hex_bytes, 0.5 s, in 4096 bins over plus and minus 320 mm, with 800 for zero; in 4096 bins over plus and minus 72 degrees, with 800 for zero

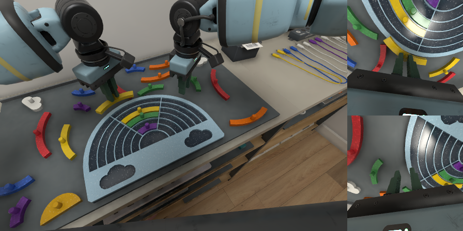R 34 346 378, -1 100 0, -45 0 -89, 24. L -182 338 334, 0 100 0, -49 0 -87, 11. Base. Head -5 53. Camera 421, 0 79 61, 100 0 0

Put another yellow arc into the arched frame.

9505B67FD8048046BFC80B31684808803807DC4FFE800800800800800
